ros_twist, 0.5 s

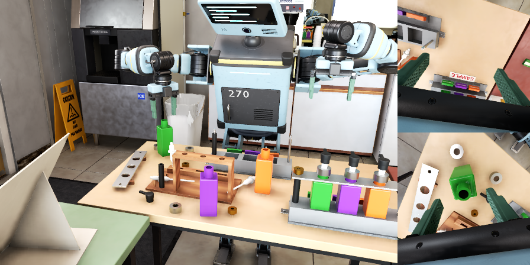R 409 -307 175, 0 0 -100, -72 70 0, 74. L 441 300 292, -1 0 -100, 0 100 0, 110. Base. Camera 1664 152 576, -91 -23 -34, -24 97 0

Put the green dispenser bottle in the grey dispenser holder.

right_twist: {linear: {x: 0.000, y: 0.000, z: -0.059}, angular: {x: 0.00, y: 0.02, z: -0.05}}
right_gripper: {position: 0.074}
left_twist: {linear: {x: 0.000, y: 0.000, z: 0.000}, angular: {x: 0.00, y: 0.00, z: 0.00}}
left_gripper: {position: 0.110}
cmd_vel: {linear: {x: 0.000, y: 0.000}, angular: {z: 0.000}}
